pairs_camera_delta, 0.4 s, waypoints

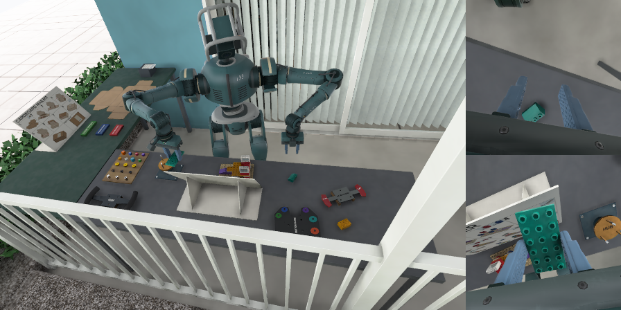R -266 7 1201, 12 70 71, -93 -17 33, 47. L 318 -20 1425, 13 69 71, 99 -1 -17, 46. Base. Camera 1129, -13 -69 -71

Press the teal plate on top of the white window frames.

R: position x=+132 y=-9 z=+67 rotation rx=-0.6 ry=-3.6 rz=-4.0 grip=-9 | L: position x=+0 y=+0 z=+0 rotation rx=+0.0 ry=+0.0 rz=+0.0 | base forward=+0 left=+0 turn_left=+0.0
